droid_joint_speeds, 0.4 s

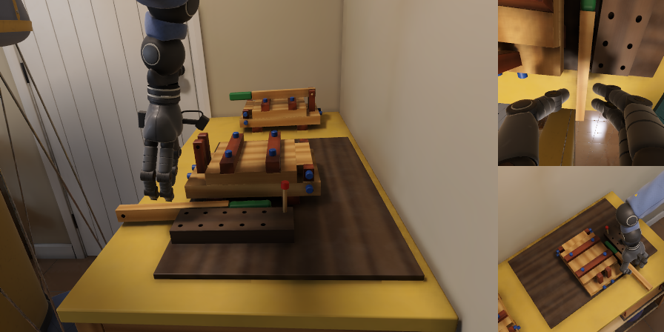R joints 82 55 -118 117 -64 -11 -109, 515 -330 92, -16 3 -99, -22 -98 0, 40, tips 0 -32 177, 15 30 178, -15 30 178. Torso joints 919. Base. Camera 606 -980 394, 12 91 -40, 98 -17 -8

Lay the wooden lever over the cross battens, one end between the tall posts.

[-0.05, -0.02, -0.01, -0.08, 0.03, 0.03, -0.09, 0.73, 0.000, 0.000, 0.000, 0.000, 0.000, 0.000, 0.000, 0.000, 0.000, 0.000, 0.000, 0.000, 0.000]
